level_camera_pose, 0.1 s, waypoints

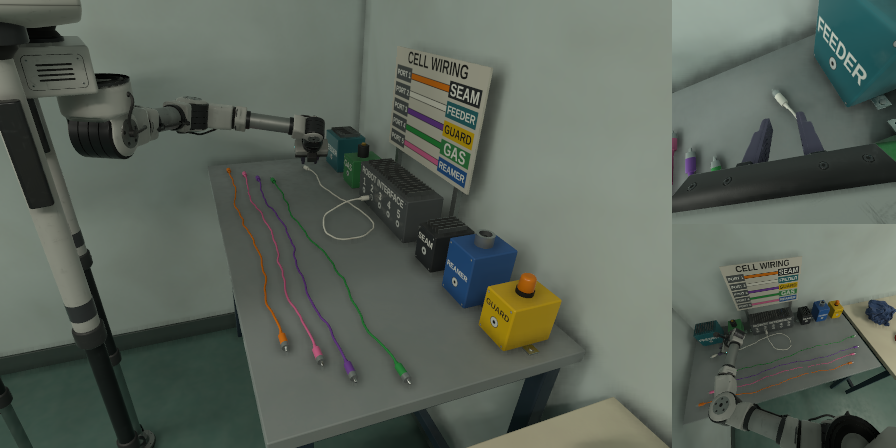R -82 520 1442, -11 71 70, 99 0 15, 34. Base. Camera 583, 1 48 88, 100 -3 0
R479630611489571570599500515034 B500500500

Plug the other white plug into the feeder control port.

R480630611485570570598500521034
